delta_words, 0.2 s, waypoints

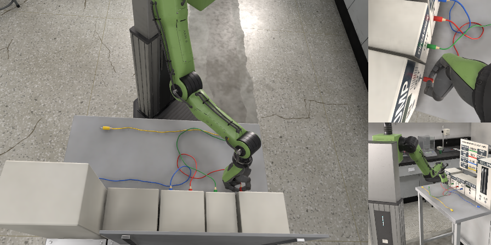R 292 964 235, 57 68 -46, -74 67 6, 2, tips 18 34 107, 18 56 109, 6 45 62, -10 43 56. Base. Camera 1008, 8 88 46, 100 -9 0

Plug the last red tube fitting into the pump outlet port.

R up 1 near 6 tipaway 1 cw 1 close 2t501514492i503484489m500500500r500500500 B500500500
